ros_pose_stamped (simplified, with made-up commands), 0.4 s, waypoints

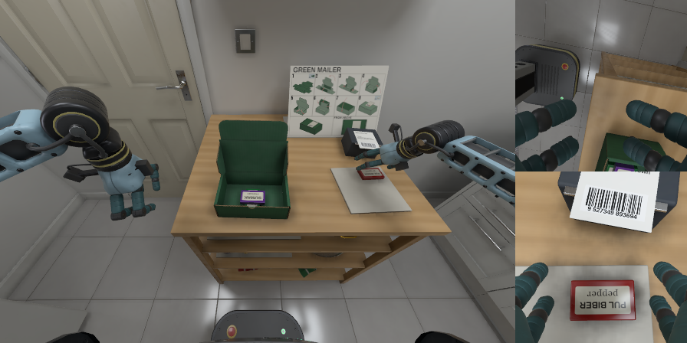R 585 -423 62, 50 2 -87, 5 -100 0, 97, tips 19 -57 131, 19 57 131, -19 57 131, -19 -56 131. L 362 258 151, 0 1 -100, 98 18 0, 38, tips 19 27 111, 19 -27 112, -19 -27 111, -19 27 112. Base. Head 0 47. Camera 133 -1 502, 68 0 -73, 0 -100 0
right_pose: {position: {x: 0.5851, y: -0.4234, z: 0.0620}, orientation: {x: -0.966, y: -0.023, z: -0.258, w: 0.005}}
right_gripper: {position: 0.0975}
right_thumb: {thumb_x: 0.0186, thumb_y: -0.0570, thumb_z: 0.1313}
right_index: {index_x: 0.0186, index_y: 0.0566, index_z: 0.1310}
right_middle: {middle_x: -0.0186, middle_y: 0.0572, middle_z: 0.1310}
right_ring: {ring_x: -0.0186, ring_y: -0.0565, ring_z: 0.1314}
left_pose: {position: {x: 0.3621, y: 0.2580, z: 0.1510}, orientation: {x: -0.640, y: -0.768, z: -0.003, w: 0.001}}
left_gripper: {position: 0.0380}
left_thumb: {thumb_x: 0.0186, thumb_y: 0.0271, thumb_z: 0.1114}
left_index: {index_x: 0.0186, index_y: -0.0271, index_z: 0.1115}
left_middle: {middle_x: -0.0186, middle_y: -0.0271, middle_z: 0.1114}
left_ring: {ring_x: -0.0186, ring_y: 0.0273, ring_z: 0.1116}
base: {forward: 0.0000, left: 0.0000, turn_left: 0.000}
head: {pan: -0.002, tilt: 0.821}

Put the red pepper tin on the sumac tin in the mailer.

right_pose: {position: {x: 0.5849, y: -0.4235, z: 0.0324}, orientation: {x: -0.966, y: -0.023, z: -0.259, w: 0.005}}
right_gripper: {position: 0.0979}
right_thumb: {thumb_x: 0.0186, thumb_y: -0.0572, thumb_z: 0.1313}
right_index: {index_x: 0.0186, index_y: 0.0570, index_z: 0.1310}
right_middle: {middle_x: -0.0186, middle_y: 0.0569, middle_z: 0.1315}
right_ring: {ring_x: -0.0186, ring_y: -0.0563, ring_z: 0.1316}
left_pose: {position: {x: 0.3622, y: 0.2581, z: 0.1509}, orientation: {x: -0.640, y: -0.768, z: -0.003, w: 0.001}}
left_gripper: {position: 0.0378}
left_thumb: {thumb_x: 0.0186, thumb_y: 0.0276, thumb_z: 0.1113}
left_index: {index_x: 0.0186, index_y: -0.0275, index_z: 0.1119}
left_middle: {middle_x: -0.0186, middle_y: -0.0280, middle_z: 0.1116}
left_ring: {ring_x: -0.0186, ring_y: 0.0277, ring_z: 0.1114}
head: {pan: 0.001, tilt: 0.820}
